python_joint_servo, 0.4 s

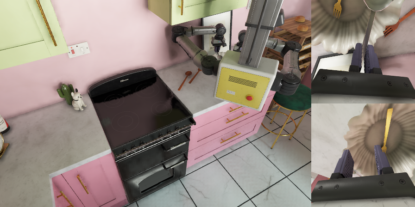R joints 93 2 -80 101 102 -99 91, 368 105 175, -12 -2 -99, -18 98 1, 46. L joints 115 62 -105 123 -77 90 -89, 417 286 179, 0 0 -100, -52 85 0, 10. Torso joints 320. Base. Camera -1153 -58 1055, 62 38 -69, 48 -87 -5
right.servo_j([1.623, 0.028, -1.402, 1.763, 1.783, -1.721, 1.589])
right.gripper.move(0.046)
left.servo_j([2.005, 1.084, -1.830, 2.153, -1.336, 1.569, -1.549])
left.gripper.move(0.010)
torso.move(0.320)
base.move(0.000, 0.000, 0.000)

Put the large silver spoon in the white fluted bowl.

right.servo_j([1.628, 0.225, -1.366, 1.969, 1.806, -1.746, 1.594])
right.gripper.move(0.057)
left.servo_j([1.979, 0.919, -1.854, 2.131, -1.335, 1.480, -1.279])
left.gripper.move(0.000)
torso.move(0.319)
